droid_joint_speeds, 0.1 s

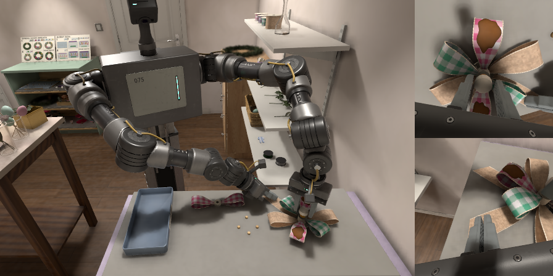R joints 78 -14 -112 68 -18 -12 -104, 525 281 36, 25 73 -64, 96 -11 25, 3. L joints 100 22 -126 63 -65 23 73, 646 305 77, 0 0 -100, -87 -50 0, 35. Torso joints 767. Base. Camera 1022 -162 688, -79 31 -53, 39 92 -4

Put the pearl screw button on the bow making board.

[0.00, 0.01, 0.00, 0.01, 0.00, -0.01, 0.00, 0.94, 0.07, -0.06, -0.21, 0.03, 0.16, 0.12, -2.17, 0.68, 0.000, 0.000, 0.000, 0.00]
